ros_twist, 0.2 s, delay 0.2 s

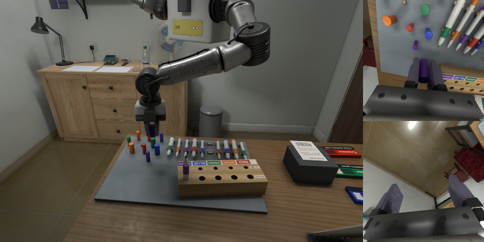R 565 -312 1305, 0 0 -100, 0 100 0, 94. L 552 288 921, 0 -1 -100, -73 68 0, 19. Camera 911 791 1279, -62 -63 -47, -71 70 0

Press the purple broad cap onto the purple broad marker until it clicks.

right_twist: {linear: {x: 0.000, y: 0.000, z: 0.000}, angular: {x: 0.00, y: 0.00, z: 0.00}}
right_gripper: {position: 0.094}
left_twist: {linear: {x: 0.033, y: 0.218, z: 0.067}, angular: {x: 0.00, y: 0.00, z: 0.00}}
left_gripper: {position: 0.009}
